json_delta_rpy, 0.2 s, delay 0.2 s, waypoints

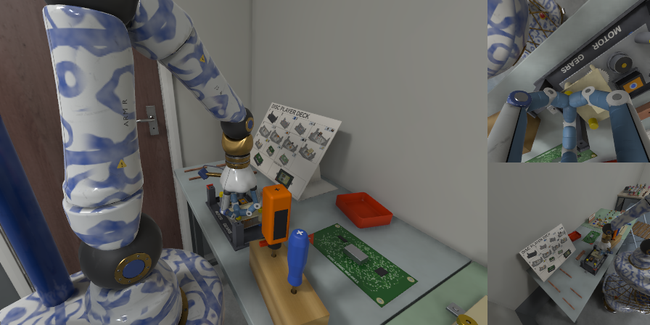R 337 84 60, 0 0 -100, 98 19 0, 0, tips 0 -7 132, 8 4 132, -6 5 132. Base. Camera 38 -328 437, 56 73 -40, 79 -61 0

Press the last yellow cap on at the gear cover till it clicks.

{"arm": {"position": {"x": 0.0, "y": 0.0, "z": -6.0}, "rotation": {"roll": 0.0, "pitch": 0.5, "yaw": 0.0}, "thumb": {"thumb_x": 0.0, "thumb_y": 4.7, "thumb_z": -2.5}, "index": {"index_x": -6.9, "index_y": -3.2, "index_z": -4.4}, "middle": {"middle_x": 6.4, "middle_y": -5.2, "middle_z": -4.5}}, "base": {"forward": -0.2, "left": -0.6, "turn_left": 0.0}}
